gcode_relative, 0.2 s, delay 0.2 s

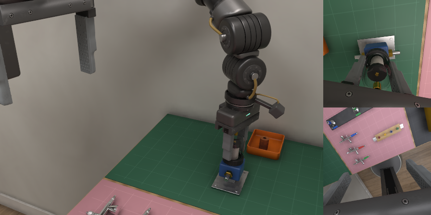R 456 31 403, 0 0 -100, 0 -100 0, 110. L 515 465 92, 0 0 -100, -14 -99 0, 45. Camera 797 -192 553, -54 71 -45, 79 61 0

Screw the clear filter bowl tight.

T2 G91 G1 X0.0 Y0.0 Z0.0 A0.1 B-0.2 C-25.8 S33.2
